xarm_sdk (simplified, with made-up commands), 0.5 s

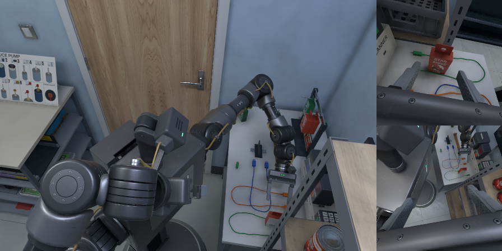R 238 -82 632, -9 54 -83, 84 49 23, 110. L 398 367 107, 38 -74 -56, -89 -46 0, 74. Base. Camera 446 -288 1160, -43 52 -74, 76 64 0
right.set_servo_cartesian([237.8, -82.1, 632.0, 164.8, -30.2, 128.0])
right.set_gripper_position(850)
left.set_servo_cartesian([397.8, 367.0, 107.4, 179.9, -55.9, -62.8])
left.set_gripper_position(572)
base.move(0.0, 0.0, 0.0)

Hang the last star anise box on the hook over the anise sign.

right.set_servo_cartesian([236.2, -82.6, 632.2, 164.7, -30.2, 128.0])
left.set_servo_cartesian([399.0, 362.1, 105.6, 179.9, -55.9, -63.8])
